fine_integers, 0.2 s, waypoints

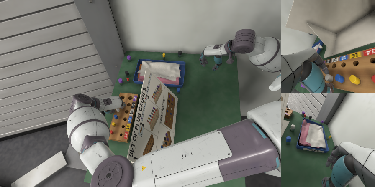R 442 -101 88, 0 -1 -100, 100 9 0, 36, tips 21 29 154, 30 86 154, 6 86 154. L 642 426 49, 22 -15 -96, 34 94 -7, 15, tips 21 -33 153, 23 -84 154, 9 -54 89. Base. Camera 122 564 945, 47 -27 -84, -68 -72 -14
44242,-10104,8790,21193,23111,-154,3644,2150,2940,15359,2967,8626,15449,562,8622,15450,64156,42581,4920,4869,28541,-1654,1522,2143,-3306,15276,2275,-8352,15435,904,-5384,8927,0,0,0

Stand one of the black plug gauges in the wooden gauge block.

44299,-10105,8737,21194,23110,-154,3718,2175,2930,15307,2957,8639,15452,593,8593,15452,64156,42581,5320,4870,28541,-1655,1545,2120,-3278,15278,2257,-8360,15422,804,-5384,9227,-89,-15,6
